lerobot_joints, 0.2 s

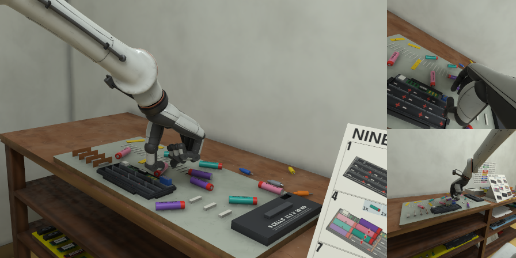R joints 14 -2 126 17 26 -30, 573 -65 64, 0 11 -99, 99 -14 -2, 8, tips 24 46 155, 25 88 157, 9 62 105, -14 57 94, -31 55 84. Torso joints 372. Base. Camera -110 -701 437, 74 61 -28, 64 -76 5
{"j1.pos": 14.3, "j2.pos": -2.2, "j3.pos": 125.7, "j4.pos": 17.1, "j5.pos": 26.1, "j6.pos": -30.1, "grip.pos": 6, "thumb_x.pos": 24.3, "thumb_y.pos": 45.8, "thumb_z.pos": 154.8, "index_x.pos": 24.8, "index_y.pos": 88.4, "index_z.pos": 157.0, "middle_x.pos": 8.6, "middle_y.pos": 61.6, "middle_z.pos": 105.0, "ring_x.pos": -14.1, "ring_y.pos": 57.1, "ring_z.pos": 93.8, "little_x.pos": -30.7, "little_y.pos": 55.3, "little_z.pos": 84.4, "t1.pos": 372.3, "forward.pos": 0.0, "left.pos": 0.0, "turn_left.pos": 0.0}

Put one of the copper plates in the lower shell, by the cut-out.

{"j1.pos": 14.3, "j2.pos": -3.5, "j3.pos": 124.0, "j4.pos": 13.4, "j5.pos": 29.5, "j6.pos": -28.0, "grip.pos": 5, "thumb_x.pos": 24.4, "thumb_y.pos": 45.4, "thumb_z.pos": 154.8, "index_x.pos": 24.9, "index_y.pos": 87.9, "index_z.pos": 156.8, "middle_x.pos": 8.8, "middle_y.pos": 61.7, "middle_z.pos": 104.8, "ring_x.pos": -14.2, "ring_y.pos": 57.1, "ring_z.pos": 93.2, "little_x.pos": -30.4, "little_y.pos": 55.5, "little_z.pos": 84.6, "t1.pos": 372.2, "forward.pos": 0.0, "left.pos": 0.0, "turn_left.pos": 0.0}
